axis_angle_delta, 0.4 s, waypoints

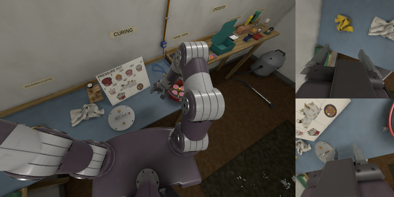R 450 -159 182, 25 31 -92, -5 -94 -34, 50. L 231 562 377, 21 46 -86, 30 -87 -39, 94. Base. Camera 7 -12 882, 49 -10 -87, -20 -98 0

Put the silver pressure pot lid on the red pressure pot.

right position: -2.8 10.8 -0.2; rotation: 0.36 0.45 -0.82 28.9
left position: 0.0 0.0 0.0
base: 0.0 0.0 0.0
